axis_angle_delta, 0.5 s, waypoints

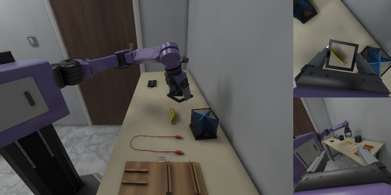R 352 -173 301, 3 100 -7, 100 -3 -4, 94. L 461 560 130, 9 29 -95, 95 -32 -1, 87. Base. Camera 749 7 444, -60 65 -47, 76 64 -9

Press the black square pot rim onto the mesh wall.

right position: 0.0 0.0 0.0
left position: 10.9 -4.4 0.9; rotation: 0.00 -0.01 -1.00 25.6; gripper: 7.7
base: 0.0 0.0 0.0
